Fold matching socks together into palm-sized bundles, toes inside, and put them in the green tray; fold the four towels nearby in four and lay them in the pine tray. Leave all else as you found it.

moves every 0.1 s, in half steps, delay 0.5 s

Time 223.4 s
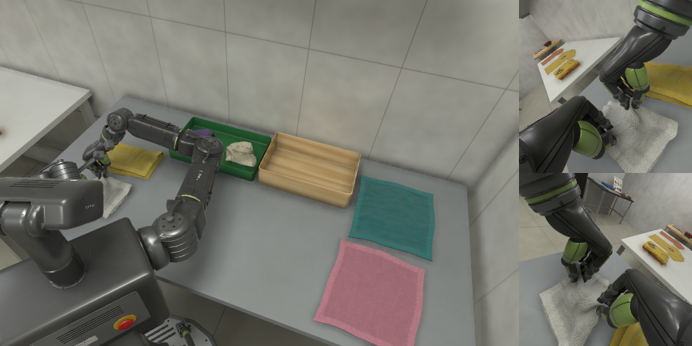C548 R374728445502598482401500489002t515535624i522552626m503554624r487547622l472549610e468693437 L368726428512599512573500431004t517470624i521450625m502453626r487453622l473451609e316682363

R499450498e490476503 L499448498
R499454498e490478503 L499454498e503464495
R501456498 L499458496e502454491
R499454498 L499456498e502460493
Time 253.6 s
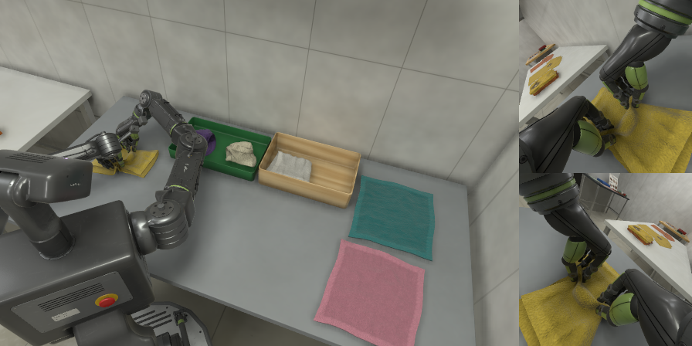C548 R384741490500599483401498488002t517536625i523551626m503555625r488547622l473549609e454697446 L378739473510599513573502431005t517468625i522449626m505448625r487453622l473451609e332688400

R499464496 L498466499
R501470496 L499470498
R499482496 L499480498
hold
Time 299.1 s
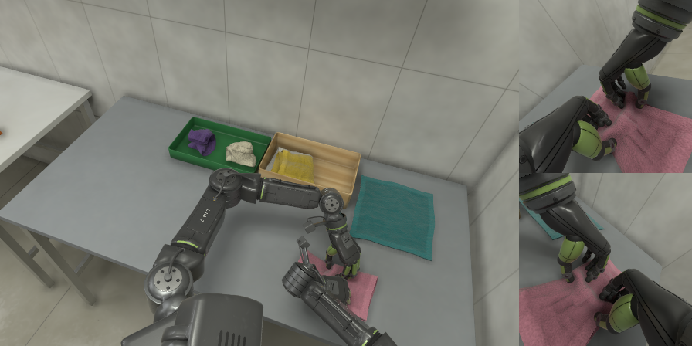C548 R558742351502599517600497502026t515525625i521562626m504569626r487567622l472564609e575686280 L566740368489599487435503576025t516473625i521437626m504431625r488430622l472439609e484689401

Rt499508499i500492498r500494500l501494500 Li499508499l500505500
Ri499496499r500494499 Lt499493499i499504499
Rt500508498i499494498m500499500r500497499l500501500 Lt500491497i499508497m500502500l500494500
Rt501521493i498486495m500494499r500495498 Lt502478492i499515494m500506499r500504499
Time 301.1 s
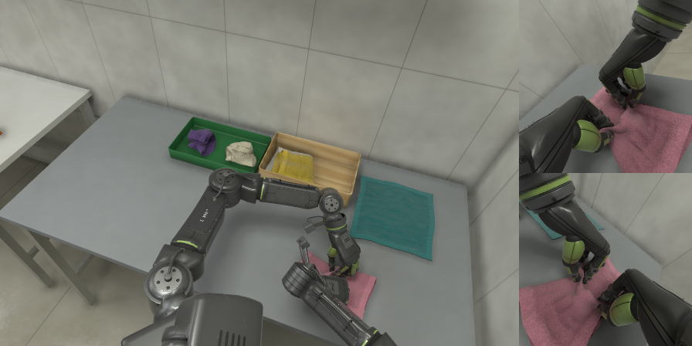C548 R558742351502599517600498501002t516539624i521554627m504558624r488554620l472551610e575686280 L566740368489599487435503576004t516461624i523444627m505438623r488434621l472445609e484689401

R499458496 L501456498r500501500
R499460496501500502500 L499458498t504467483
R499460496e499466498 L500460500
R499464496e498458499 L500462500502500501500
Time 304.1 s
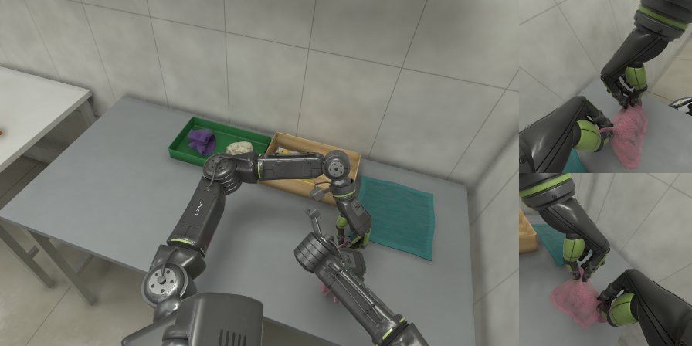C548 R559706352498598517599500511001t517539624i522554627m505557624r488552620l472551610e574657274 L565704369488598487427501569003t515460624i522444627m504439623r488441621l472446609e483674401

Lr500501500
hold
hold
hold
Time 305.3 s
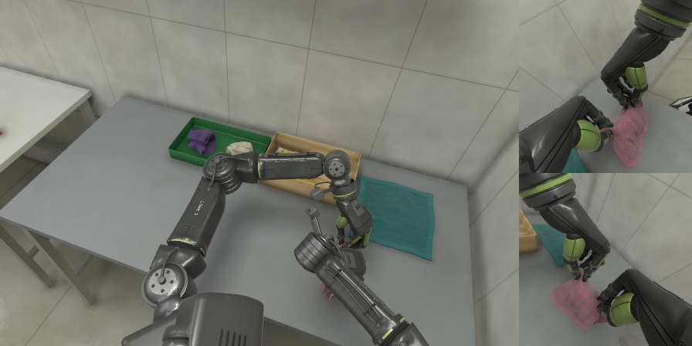C548 R559706352498598517599500511001t517539624i522554627m505557624r488552620l472551610e574657274 L565704369488598487427500569003t515460624i522444627m504439623r488444620l472446609e483674401

R527492465498478501500 L515492471501480502500
R532490460497472503500 L517490466499476504500r500502499
R535490457497468503500 L519490463499472504500r500502499
R539490456496468501500 L520488461499470504500
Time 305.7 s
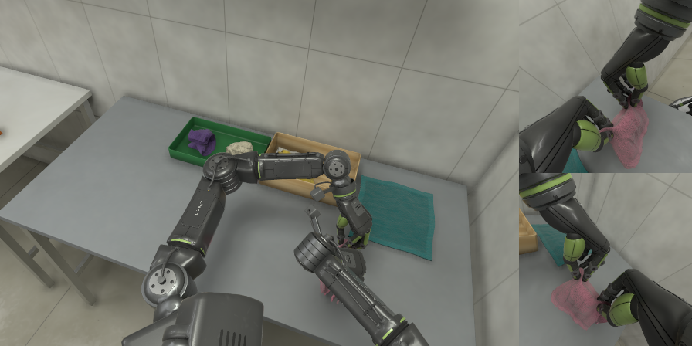C548 R559706352498598517599500511001t517539624i522554627m505557624r488552620l472551610e574657274 L565704369488598487427500569003t515460624i522444627m504439623r488444621l472446609e483674401

R539488454496468501500e527504428 L518488460499470504500
R539488454496466501500 L520488459499470502500m500504499
R539490456496466499500 L520490459499470502500
R539490456496468499500 L520490459499470504500
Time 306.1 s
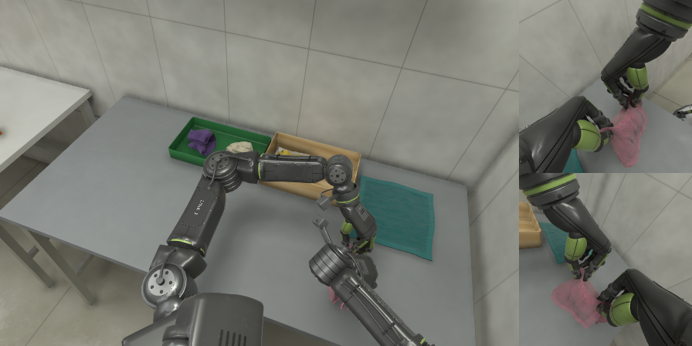C548 R564705345495599515596501527001t517539624i522554627m505557624r488552620l472551610e580658264 L568703364488598484418499558003t515459624i522444627m504439623r488445621l472446609e484672401

R539490456496468501500 L519488457499470504500l501501500
R540490457496466501500t502531484 L519488457499470502500e520466482
R538490460496468499500 L518490460499472502500
R535490461496470499500 L514490463497474503500
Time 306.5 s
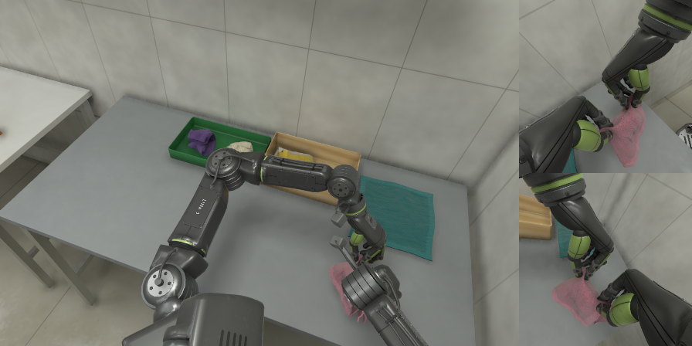C548 R573703336491599510587503549001t517540624i522554627m505557623r488552620l472551610e587659248 L572701355489597480408497539003t514459624i522444627m504439623r488446620l472446609e486668399

R532490466496474499500 L513492467497476503500
R527492471498478499500i496474488 L513492471499478502500
R524494474498480499500 L509492474498480501500
R519494478498482499500l500499500 L507494479498484501500
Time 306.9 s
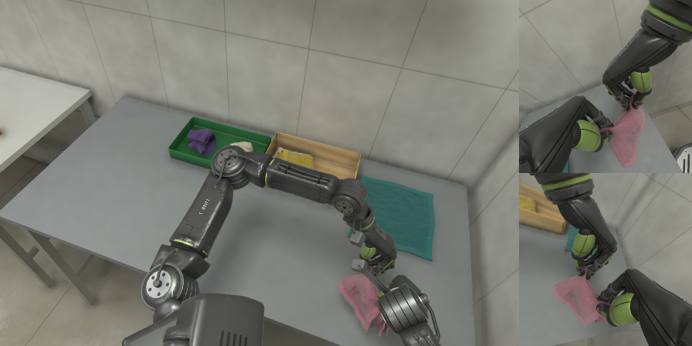C548 R581701328489599504573505569001t518540624i522554627m505557623r488552620l472551610e590663234 L577699346491597476402495518002t514459624i522445627m504439624r488446620l473446609e490662396

R513496486 L503496489
hold
hold
hold
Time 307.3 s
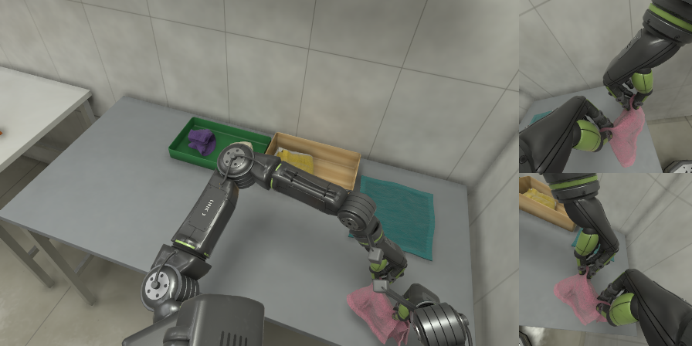C548 R588699321489599500558507581001t518540624i522554627m505556623r488552620l472551610e591666226 L580698338493596473400493500002t513459624i522445627m504439624r488446620l473447609e494657392

hold
hold
hold
B501500501
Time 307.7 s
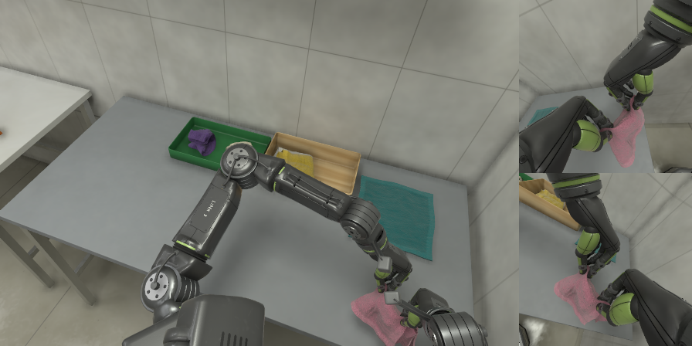C548 R591699318489599498551507585001t518540624i522555627m505556623r488552620l472550610e591668223 L582697335495596471400493493002t513459624i522445627m504438624r488446620l473447609e496655390

B503500507
B508500518
B514500530
B519501541
B523501551
B527502560
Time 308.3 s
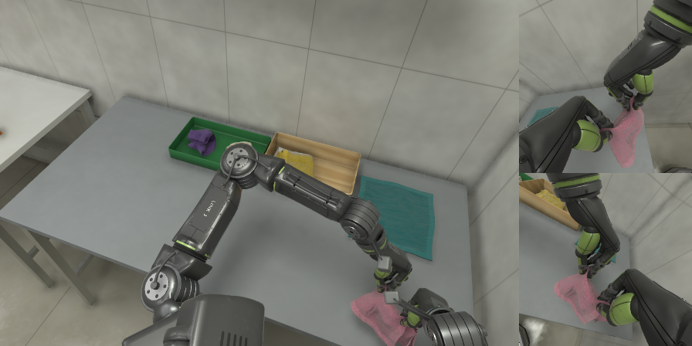C548 R591699318489599498551507586001t518540624i522555627m505556623r488552620l472550610e591668224 L582697335495596471400493493002t513459624i522445627m504438624r488446620l473447609e496655390

B531502567
B533502572
B534502575
B534503577
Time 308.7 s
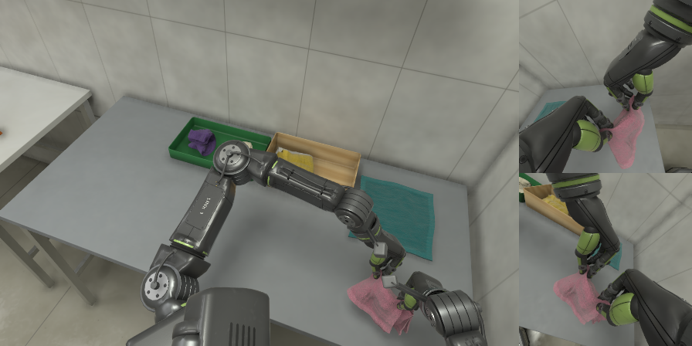C548 R591698330489599497544507589000t518540624i522555627m505556623r488552620l472550610e599668236 L581697346497596471401493485002t513458624i522445627m504438624r488446620l473447609e491655394

Rm500496498 B534503576
B533502574
B531502570
B529502564
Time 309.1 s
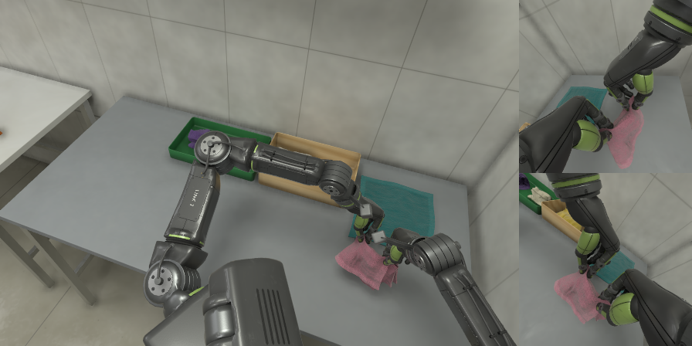C548 R588699359490599495525507596000t519540624i522555627m505556623r488552620l472550610e615668268 L575697373503596471406493466002t512458624i522445627m504438624r488446620l473447609e478655402

B525501555
B521501545
B516501535
B511500524
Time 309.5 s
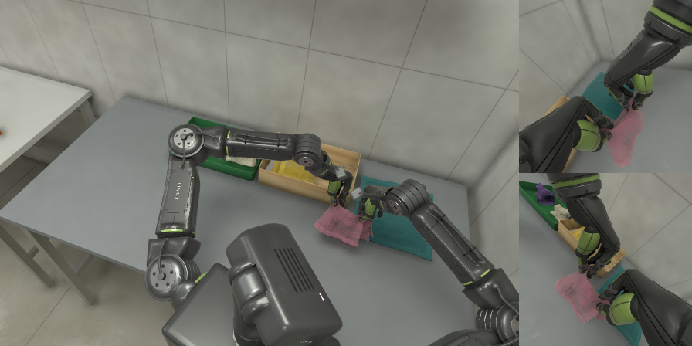C548 R578699391492599493503508600000t519540624i522555627m505556623r488552620l472550610e624668309 L562697401510596472417493445002t512458623i522445627m504438624r488446620l473447609e460655407

B505500512
hold
hold
hold
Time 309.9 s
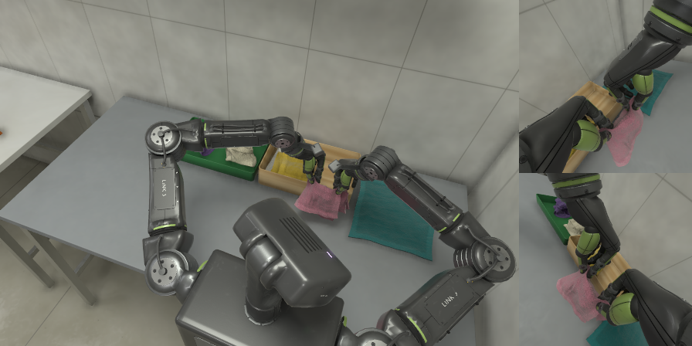C548 R565699413493599491485508599000t519541624i522555627m505556623r488552620l472550610e625668340 L548697420514596474427492432001t511458623i522445627m504438624r488446620l473447609e446655408

hold
hold
hold
hold
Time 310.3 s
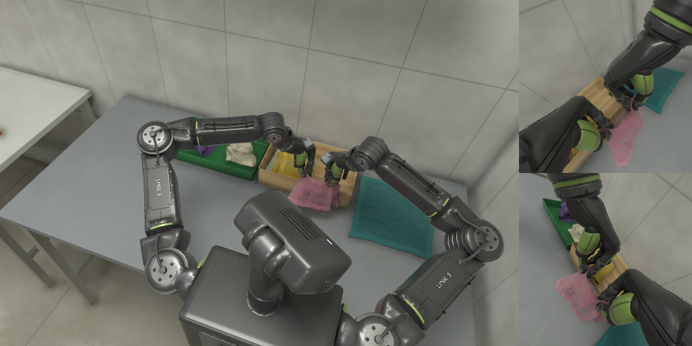C548 R561699418493599491481508598000t519541624i522555627m505556623r488552620l472550610e625667348 L543697425516596475431493428001t511457623i522445627m504438624r488446620l473447609e442655408

R499498496 L499498496500500500500
R499498498
L498498499
hold
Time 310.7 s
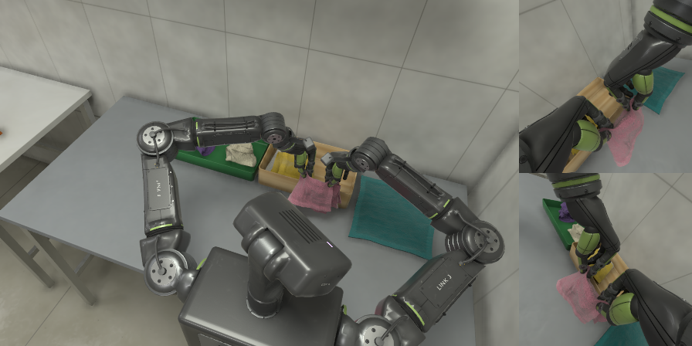C548 R561699418493599491481507598000t519541624i522555627m505556623r488552620l472550610e625668348 L544697424516596475431493428001t511457623i522445627m504438624r488446620l473447609e443655408

hold
hold
hold
hold
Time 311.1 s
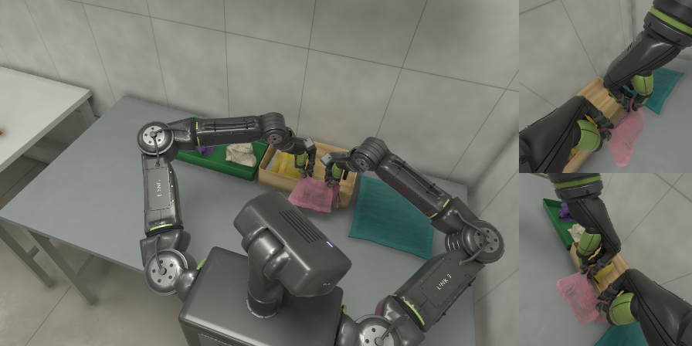C548 R561699418493599491481507598000t519541624i522555627m505556623r488552620l472550610e625668348 L544697424516596475431493428001t511457623i522445627m504438624r488446620l473447609e443655408

hold
hold
hold
hold
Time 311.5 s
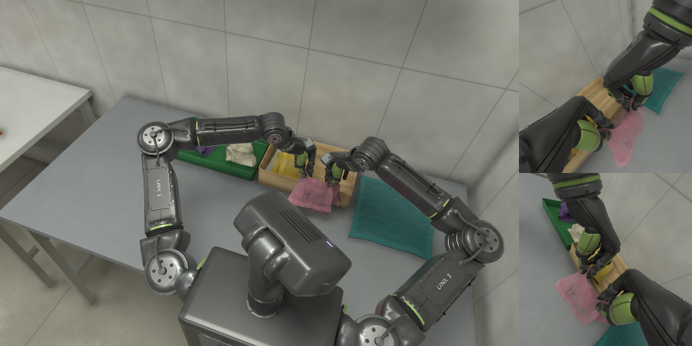C548 R561699418493599491481507598000t519541624i522555627m505556623r488552620l472550610e625668348 L544697424516596475431493428001t511457623i522445627m504438624r488446620l473447609e443655408

hold
hold
hold
hold
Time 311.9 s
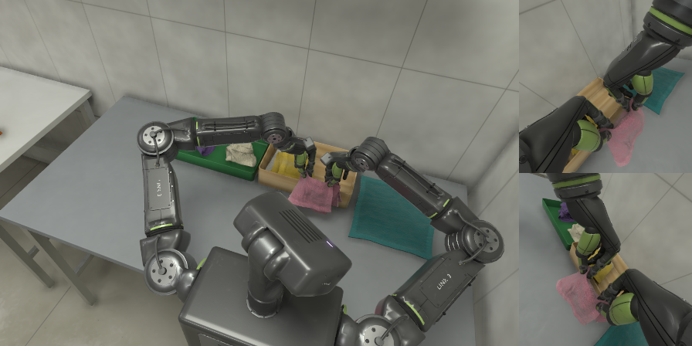C548 R561699418493599491481507598000t519541624i522555627m505556623r488552620l472550610e625668348 L544697424516596475431493428001t511457623i522445627m504438624r488446620l473447609e443655408

hold
R508510498498500501500 L504512499
R516524498498498501500 L510526499499498502500
R521536502496498501500 L515534502497498503500
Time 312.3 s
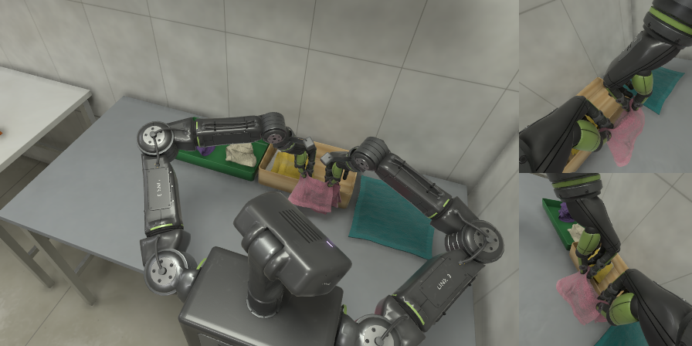C548 R561699418493599491481507598000t519541624i522555627m505556623r488552620l472550610e625668348 L544697424516596475431493428001t511457623i522445627m504438624r488446620l473447609e443655408

R526538509496498501500 L517536508495498504500
R526534518496498501500 L517536516
R524530524494500502500 L517532524496500501500
R521526531 L516526533496500501500
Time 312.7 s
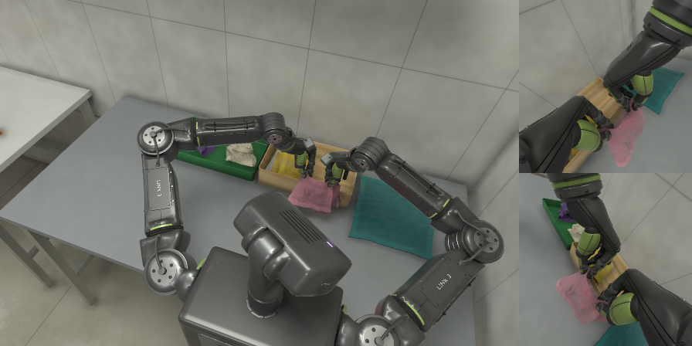C548 R561699418493599491481508598000t519541624i522555627m505556623r488552620l472550610e625668348 L544698424516596475431493428001t511457623i522445627m504438624r488446620l473447609e443655408

R521520538496500499500 L515520537497500503500
R520516540 L513516540497500503500e531512506
R518514541498500501500 L512514542
R518510541 L510510543
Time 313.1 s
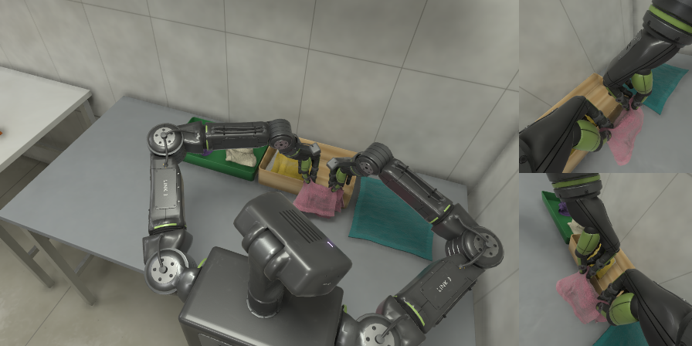C548 R566707420492599488479510597000t519541624i522555627m505556623r488552620l472550610e626673347 L548705426514595472432489428001t511457623i522445627m504438624r488446620l473447609e448659411

R518508543 L510508543498498501500
R516510543e479502523 L510510543
R516514541e477498523 L510514543502500499500
R515518539e479506521 L510518541
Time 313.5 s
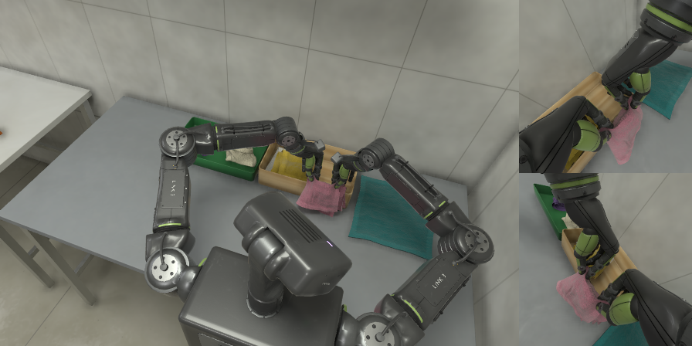C548 R570712428492598484479514597000t519541624i522555627m505555623r488552620l472550610e624676351 L552710434513594469432486429001t511457623i522445627m504438624r488446620l473447609e454663413

R515522537503500497500 L509522539504500499500
R515522537 L508524537
R516526535504502499500 L508528535504500499500
R514528534508502498500 L508526535508500498500
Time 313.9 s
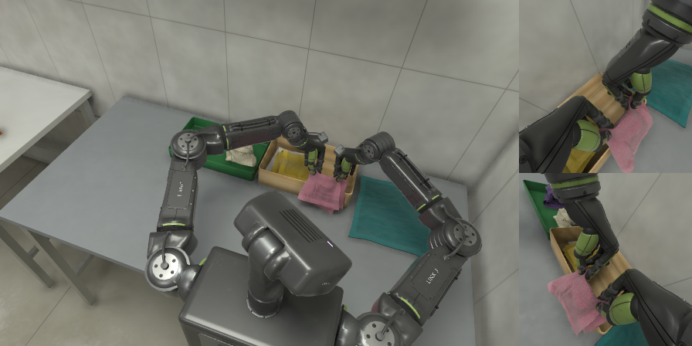C548 R573714437491598484479514597000t519541624i522555627m505556623r488552620l472550610e620677356 L556713443513594467432484428001t511457623i522445627m504437624r488447620l473447609e461666414

R513528532509500495500 L508526535510500497500
R513528532509500495500 L505526534510500499500
R513530532510500497500 L507528531510500497500
R513528532512500497500 L507526531512498497500
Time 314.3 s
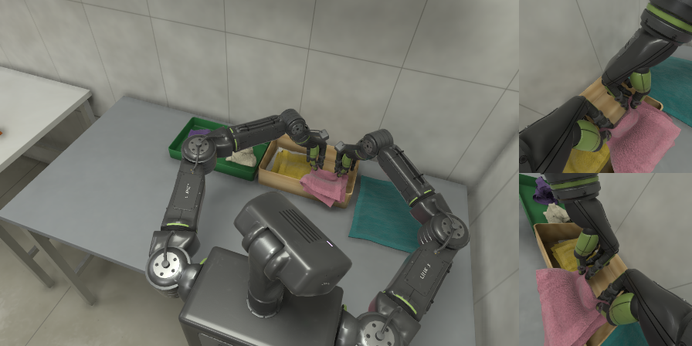C548 R576719446492598485479513597000t519541624i522555627m505556623r488552620l472550610e615679360 L559717452513594469432486428001t511457623i522445627m504437624r488447620l473447609e467671414

R513526530513500494500 L507524531513498496500e516516498
R512522526515500494500 L504518530515500496500e514510498
R510518522515500494500 L503514526515500496500
R509516518511502495500 L504512520513500496500
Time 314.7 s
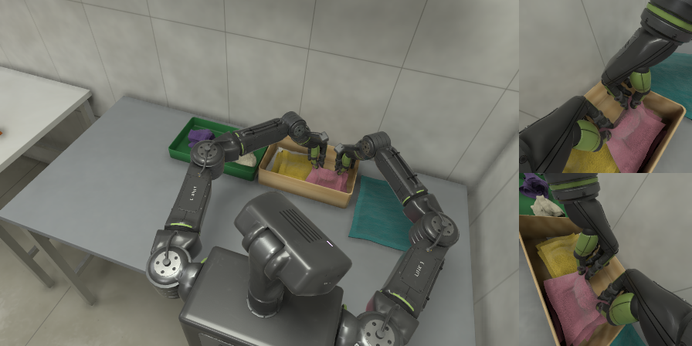C548 R579725453493599490479508597000t519541624i522555627m505556623r488552620l472550610e612682363 L561723459515595474431491428001t511457623i522445627m504437624r488447620l473447609e472676414

R509508516510502497500 L502506516512500497500
R507506509508500498500 L499504511
hold
hold
